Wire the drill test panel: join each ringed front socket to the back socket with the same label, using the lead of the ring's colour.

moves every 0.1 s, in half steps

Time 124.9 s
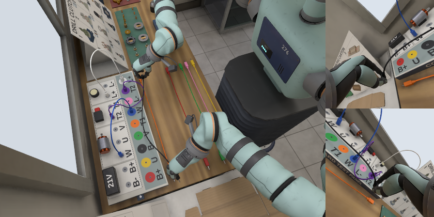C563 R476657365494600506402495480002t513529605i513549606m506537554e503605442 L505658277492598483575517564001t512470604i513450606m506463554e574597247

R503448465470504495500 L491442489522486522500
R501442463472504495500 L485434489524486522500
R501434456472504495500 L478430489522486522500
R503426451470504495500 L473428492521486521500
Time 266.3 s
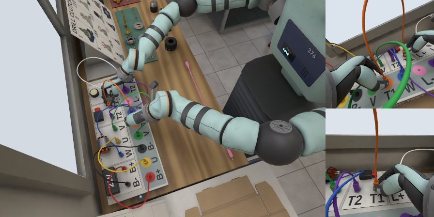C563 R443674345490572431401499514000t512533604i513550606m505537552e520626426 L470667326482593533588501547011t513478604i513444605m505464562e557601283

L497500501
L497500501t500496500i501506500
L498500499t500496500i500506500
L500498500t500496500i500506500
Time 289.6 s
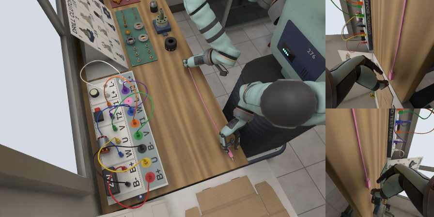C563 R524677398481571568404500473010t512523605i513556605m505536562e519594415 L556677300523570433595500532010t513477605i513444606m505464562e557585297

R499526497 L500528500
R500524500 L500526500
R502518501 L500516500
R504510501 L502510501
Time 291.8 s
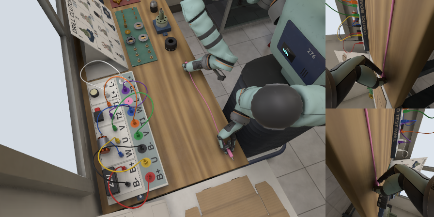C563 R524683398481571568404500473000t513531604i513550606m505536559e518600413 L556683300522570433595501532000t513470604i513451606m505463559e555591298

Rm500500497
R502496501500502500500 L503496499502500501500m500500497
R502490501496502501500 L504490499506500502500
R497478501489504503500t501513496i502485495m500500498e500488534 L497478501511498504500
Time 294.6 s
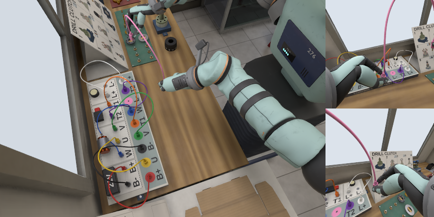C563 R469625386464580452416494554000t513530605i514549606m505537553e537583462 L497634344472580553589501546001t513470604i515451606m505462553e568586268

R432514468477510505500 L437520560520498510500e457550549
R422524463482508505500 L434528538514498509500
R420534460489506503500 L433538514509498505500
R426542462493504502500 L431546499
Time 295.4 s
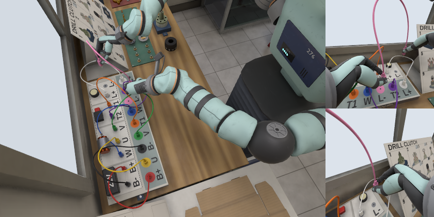C563 R439644372458571443420500560000t513531605i514549606m505537553e522597441 L467651352467571563588499547001t513470604i515451606m505462553e556606285

R481576488e484550464 L470534488
R488572490 L480538490
R495560494 L494546494t501491497i501512496
R503544499t503513496i501486495 L503542497t500494498i500508497
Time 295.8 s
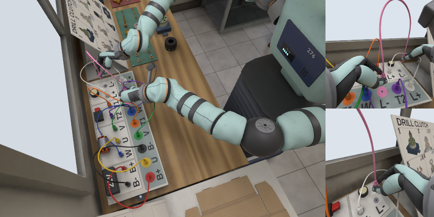C563 R435660371458571443420500560000t513531605i514550606m505537553e519607435 L461660350467571562588500547001t513470604i514451606m505462553e555613290

R504526499t503509497i500490496 L504526499m500500501e498518512
R504512499t502508497i500491497 L504512499e499508510
Rm500500501 Le498504506
L504498499
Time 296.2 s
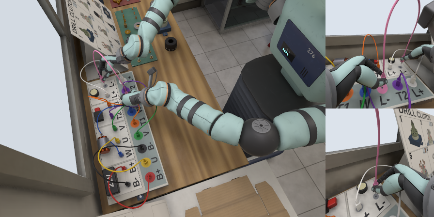C563 R436664371458571443420500560001t514530605i513550606m505537553e519610435 L462664350467571562588500547002t512471604i513451606m505462554e555615291

Ri501491498
hold
hold
hold
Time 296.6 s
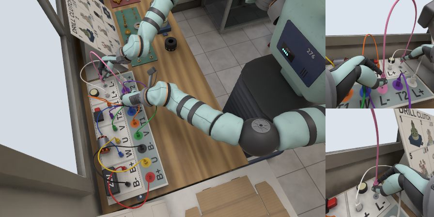C563 R435664371458571443420500560001t515530605i513550607m506537554e519610435 L461664350467571562588500547002t512471604i513451606m505462554e555615291

hold
hold
L505496497
Rt500508498i502490497m500500501
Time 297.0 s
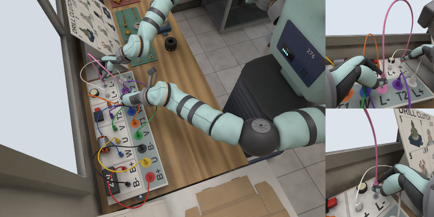C563 R435664371458571443420500560001t515530605i513550607m506537554e519610435 L461664350467571562588500547002t512471604i513451606m505462554e555615290

hold
hold
hold
hold
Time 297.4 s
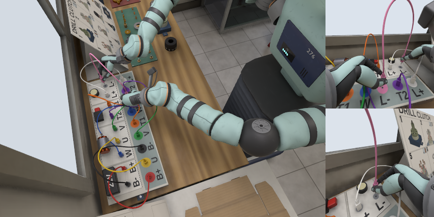C563 R435664371458571443420500560001t514530605i514550607m506537555e519610435 L462664350467571562588500547002t512471604i513451606m505462554e555615290

hold
hold
hold
hold
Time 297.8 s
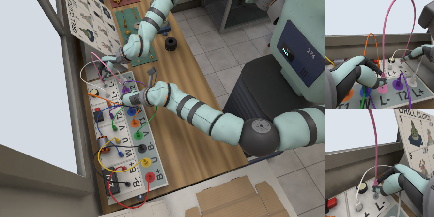C563 R435664371458571443420500560001t514530605i514550607m506537555e519610435 L462664350467571562588500547002t512471604i513451606m505462554e555615290

R503498499503500503500 L504498499
R503502499505500504500t499509497i501491497 L503502499499500497500
R503510497511500506500e498520487 L501510498496500492500
R504514495513500506500e499528485 L501514498494500492500
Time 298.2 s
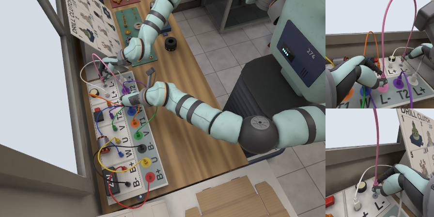C563 R435666370455573448420494560001t513530605i513550606m506537555e519611434 L461666350469573561588498547002t512471604i513451606m505462554e554615292

R503514497509500505500e500526487 L503512499495500494500
R504512499e501524492 L504510499
R504508499e500522494 L505510497
R503506499e500520494 L505508497
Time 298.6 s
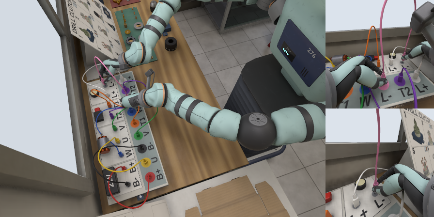C563 R435669370454573450420491560001t513530605i513550606m506537555e519616433 L461669350471575560588497547002t512471604i513451606m505462554e554616294

R503506499t501510497i502489496e500516494 L504504499
R503506499t500511497i502487496m500500499 L503502499
Rt500512496i502486495m500500498 Lt501492498i501509497m500500501
Rt500514495i502485494 Lt502490498i502511497m499500500
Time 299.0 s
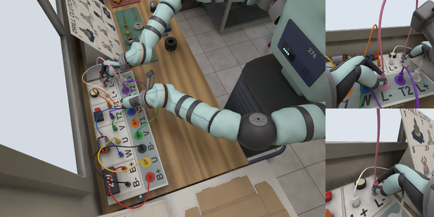C563 R436670370454573449420491560001t514530605i514549606m506538554e519617433 L461670350471575560588497547002t512471604i513452606m505462554e554616295

Rt500515495i502484494 Lt501489497i502512496m500500499
Ri502483494 Lt501487496i502513495
Rt499516495 Lt501486495i502515494
Lt502485495
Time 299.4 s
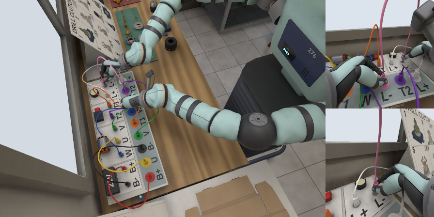C563 R436669370454573449420491560000t514531605i513549606m506537553e519617433 L461670350471575560588497547001t512471605i513452606m505462553e554617295

Ri503483493
R503502499
R503500499
R502494501
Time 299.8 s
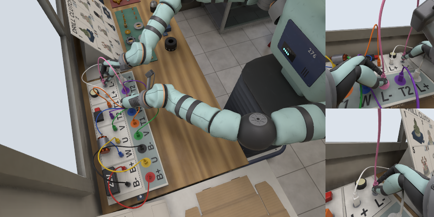C563 R436669370454573449420491560001t513530605i513549606m506537553e519617433 L461670350471575560588497547001t513471605i513452606m506462553e554617295

R503490499
R503492497
R504496495t501512496i502488496
R504502495t501509497i501492497
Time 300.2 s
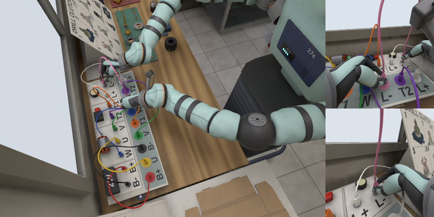C563 R436669370454573450420491560001t511530605i513549606m506537553e519617433 L461670350471575560588497547001t513471605i513452606m506462553e554616294

R503504497t502509497m500500501
R504504499t502510497i502491497
R502504501t502512496i502489497 Lt501489496i502511496
R502504501t501513496i502488496m500500499 Lt501493498i501508498
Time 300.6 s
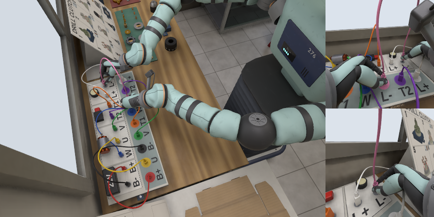C563 R436670370454573449420491560001t513530605i514549606m506537554e519617433 L461670350471575560588497547002t512472605i513452606m506462553e554616295

Rt501514495i502486495 Lm500500501
Rt501515495i502485495
Rt501517494i502484494 Lt501491498i502510497
Lt501489497i502511496
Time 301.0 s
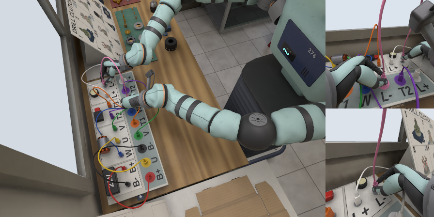C563 R436670369454573449420491560001t513530605i514549606m506537553e519618433 L461670350471575560588497547002t512472605i514452606m506462554e554617295

Lt501487496i502512495m500500499
Rt502517494 Lt502486496i502514495
Lt502484495i503515494
hold
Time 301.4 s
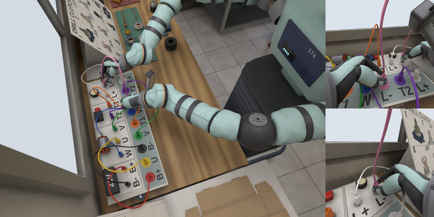C563 R436670370454573449420491560001t513530605i513549606m506537553e519618433 L461670350471575560588497547001t512471605i516452606m506462553e554617295

Li502516494
Lt501489497i498512496
Lt501492498i497508497
Li498509497m500500501
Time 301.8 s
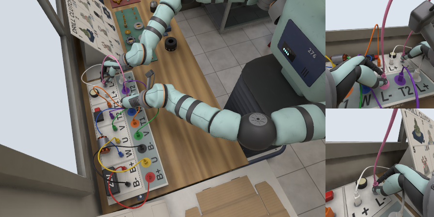C563 R436670370454573449420491560001t513530605i513549606m506537553e519618433 L461670350471575560588497547002t512472605i514452606m506462553e554616295

Lt501490497i501511496
Lt502488497i502512496
Lt502486496i502514495m500500499
R502500501 Lt502484495i503515494
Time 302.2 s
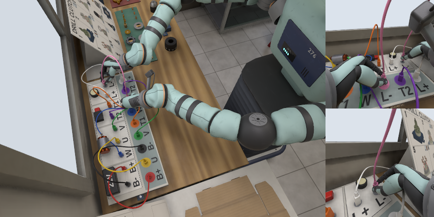C563 R436670370454573449420491560001t513530605i513549606m506537553e519618433 L461670350471575560588497547001t512472605i513452606m506462553e554616295

R502496501 Lt502483494i503517493
R503488499
R503482499
R503482499t503513496i502489496
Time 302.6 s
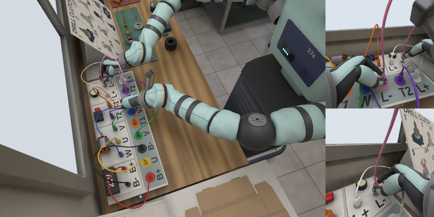C563 R436668370454573450420491560001t512530605i513549606m506537553e519617434 L461670350471575560588497547001t512472605i514453606m506462553e554616294

R503486499t502509497i501492497
Rm500500501
hold
R503496499
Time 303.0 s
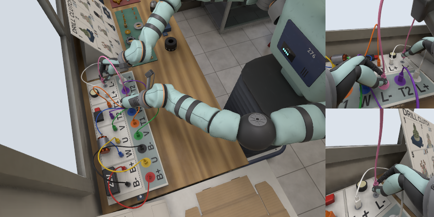C563 R436667370454573450420491560001t513530605i513550606m506537554e519616434 L461670350471575560588497547001t512472605i514453606m506462553e554616294

hold
hold
hold
hold
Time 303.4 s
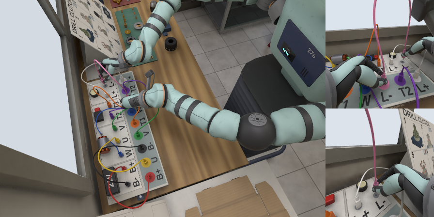C563 R436666369454573450420491560001t513530605i513550606m506537554e519616434 L461670350471575560588497547001t512472605i514453606m506462553e554616294

hold
hold
R503498499
R502502501499500497500
R502506501497500497500
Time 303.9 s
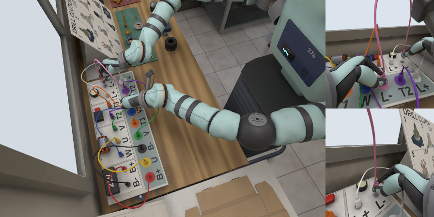C563 R436667370455573449420492560001t513530605i513550606m506537554e519616434 L461670350471575560588497547001t512472605i514453606m506462553e554616294

R503506499497500497500
R503508499
R504508499
R504506499
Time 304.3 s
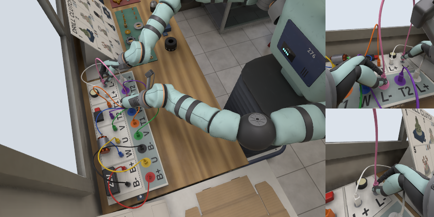C563 R436669370456573448420494560001t513530605i513550606m506537554e519617433 L461670350471575560588497547001t512472605i514453606m506462553e554616294

R503506499
hold
R502502501
Rt501511497i502490497m500500501
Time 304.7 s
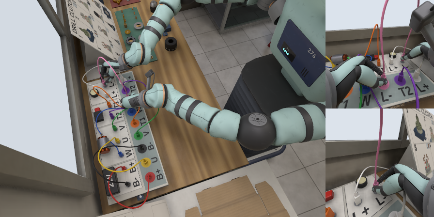C563 R436671370456573448420494560001t513530605i513550606m506537554e519618433 L461670350471575560588497547001t512471605i514453606m506462553e554616294

R503500499t500512496i502488496m499500500
Rt500513496i502487496m500500499
Rt500514495i502485495
Rt501516494i503484494
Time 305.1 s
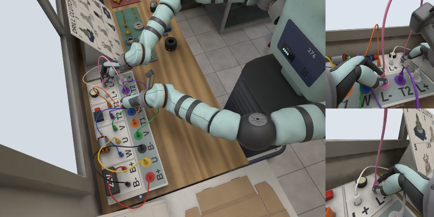C563 R436671370456573448420494560000t513531605i513550606m505537553e519618433 L461670350471575560588497547001t512472605i514453606m506462553e554616294

Ri503483494
hold
Ri502484494
Rt502519492i503480491 Lt503479492i504520491
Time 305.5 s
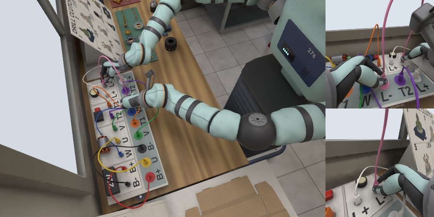C563 R436671370456573448420494560000t513531605i514550606m506537553e519618433 L461670350471575560588497547001t512472605i514453606m506462553e554616294

Rt504530485i506469484m500500501 L504500501t505469485i506530483m500500501
R502500501t505537478i507463476 L504504501t506462478i508536476
R503508499m500501500 L504512501t506462478i508537475
R503516497t505537477 L504518501i508537475
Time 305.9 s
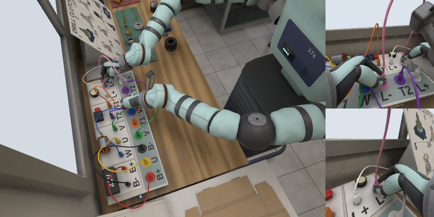C563 R436672370456573448420494560000t513532604i513549606m506538554e519619433 L461671350471575560588497547000t511470605i514453606m506462554e554617295

R503522497m500500499 L504522501m500500499
R501526496e501530490 L503528503
Re502530494
R501510496t504534479i508461475 L503506503
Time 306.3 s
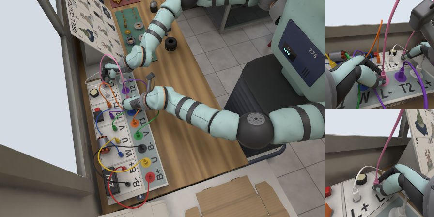C563 R436674370455573448420494560000t514534604i514551606m506538553e520623433 L461674350470575560588498547000t508468604i514452606m506462553e554620296

R501502496 L503498503
R503498499 L504494501
R503498499 L504494501
L504494499
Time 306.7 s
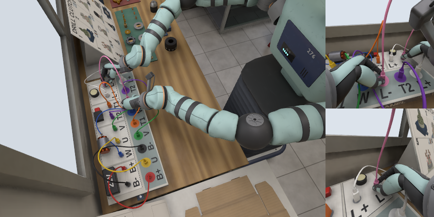C563 R436674370456573448420494560000t514533604i513551606m506538553e520622433 L461674350471575559588497547000t507467603i514452606m506462553e554619296

L504494499
hold
hold
Rt503527486i506469484
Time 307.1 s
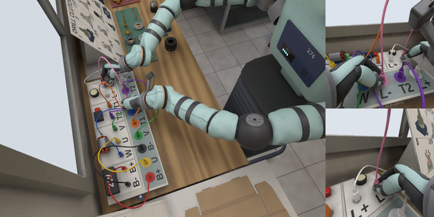C563 R436674370456573448420494560000t514533604i513551606m506538553e520622433 L461674350471575560588497547000t505467603i514452606m506462553e554619296

Rt501510496i502488496 Lt510475488i505529483m500500502
Rt500499500i500501500 Lt508494498i501510495m500500505
R503500497t500499500i500501500 Lt508509502i499494499m500501509
Rt500499500i500501500 Lt508511502i499493499
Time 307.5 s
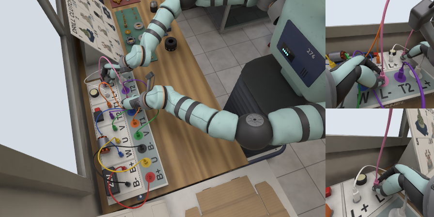C563 R436674370456573448420494560001t514531604i513553607m506538553e520622433 L461674350471575560588497547001t508470603i514450606m506463558e554619295

Rt500498500i500501500 Lt507510501i499493499
Rt500494500i500504499m500500501 Lt503506500m499500504
Rt499492500i499505498m500500502 Lt500501500i500499500
Rt499494500i499503498m500498506
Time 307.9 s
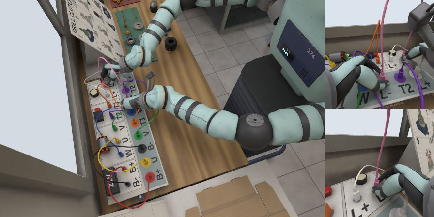C563 R436674369456573448420494560008t514526604i513556606m506538554e520622433 L461673350471575560588497547012t514479604i513443605m505464564e554619295

Ri499500499m500499507
Ri500499500m500499506 Lt499499500
Rm499501504
Rm499500502
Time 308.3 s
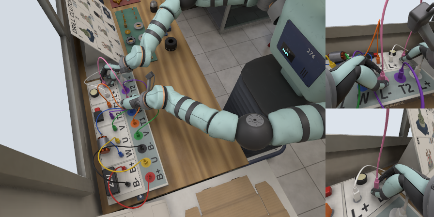C563 R436674369456573448420494560010t513523604i513557605m506536561e520622433 L461673350471575560588497547011t513477605i513444605m505464564e554619295

R506490502 L506492495m500500499
R510482507i500499500m500500501 L509484490
R519470512 L516472484m501500499
R526460517 L519458479m501499499e503470470
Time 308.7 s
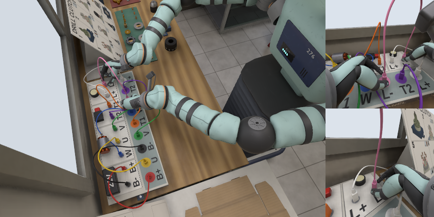C563 R437671371456573448420494560010t513523604i513556605m505536562e520621437 L462670348471575560588497547011t513477605i513444605m505464563e555617292

R535448515500498500500 L528440486498500499500m500500499e506454466
R541436511504494499500 L537426495496502499500e508446467
R548432509506492500500 L546420502496504499500e510442468
R554434509509488499500 L551420504494504498500e513440471
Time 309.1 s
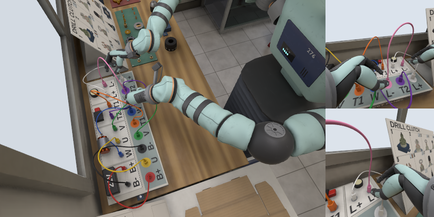C563 R446658374457574448418493557010t513523604i513556605m505536562e522612446 L469656347471576558589498546011t513477605i513444605m505464563e557605283

R563442514513480498500 L567432500490506497500e519440466
R571450520518474497500 L578444498487508496500
R576458524520472498500 L584456493485510495500
R574464524520472496500 L581464490487510496500
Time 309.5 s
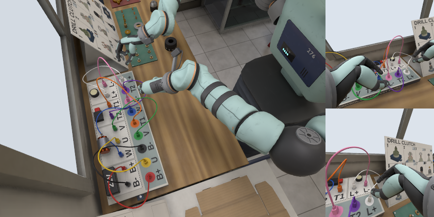C563 R461648379467581451410487541010t513523604i513556605m505536562e528603457 L485644346475582552591501542011t513477605i513444605m505464562e562592275

R569470522520470496500 L569472482487508496500
R562474522520470496500 L558478474487508494500
R555478519520470496500 L548484469489508494500
R551480518520470496500 L541490463490508497500e529476469
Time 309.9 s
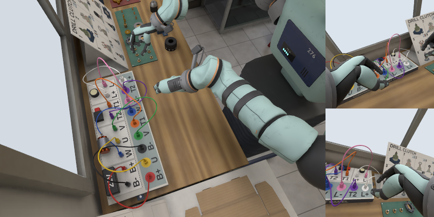C563 R475643384479588458403485518010t513523604i513556605m505536562e536596467 L498639341481587546593502536010t513477605i513444605m505464562e568585268

R545484516520472498500 L544492447489508496500e536480459
R541486515518476497500 L553492433485508495500e549482452
R538486514516478497500 L558492422483510495500
R536488513515478499500 L560492418483512495500
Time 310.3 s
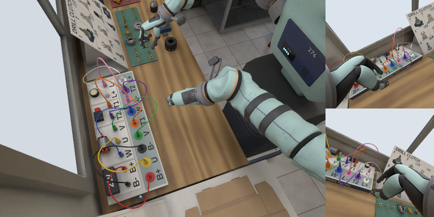C563 R484641388488594468401486497010t513523604i513556605m505536562e542592472 L509638327485592538595503530010t513477605i513444605m505464562e579580257

R536486513515478499500 L558492418481512494500
R536488511516476497500 L560492418481510494500
R536488513516478497500 L560492418483510495500
R536488513515478499500 L560492416480512496500
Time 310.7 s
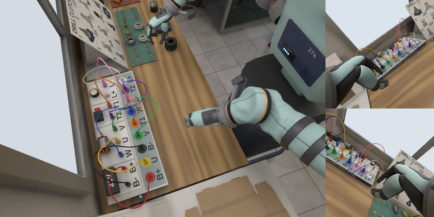C563 R492639392494597478403488478010t513523604i513556605m505536562e547590475 L522637308491596526598503521010t513477605i513444605m505464562e596578246

R536488513515478499500 L560492416480512496500
R536488513515478499500 L560492418483510495500
R536488513516478497500 L560494418481510494500
R536488513516478497500 L558494418481510494500
